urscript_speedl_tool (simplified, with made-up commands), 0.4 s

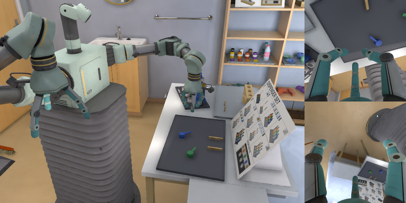R -279 362 600, 0 100 0, 38 0 93, 142, tips 0 -82 147, 71 41 147, -71 41 147. L 183 606 1075, -1 100 1, -7 1 -100, 39, tips 0 28 147, 24 -14 146, -24 -14 146. Base. Camera 1537, -1 47 88, 100 2 0

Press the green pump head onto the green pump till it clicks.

right: speedl(in_tool([0.000, -0.001, 0.000, 0.00, 0.00, 0.00]), a=5)
right: rq_move(0)
right: set_thumb([0.000, 0.000, 0.000])
right: set_index([0.000, 0.000, 0.000])
right: set_middle([0.000, 0.000, 0.000])
left: speedl(in_tool([-0.007, 0.223, 0.073, 0.00, 0.01, 0.74]), a=5)
left: rq_move(184)
left: set_thumb([0.000, 0.000, 0.000])
left: set_index([0.000, 0.000, 0.000])
left: set_middle([0.000, 0.000, 0.000])
set_base([0.000, 0.000, 0.000])
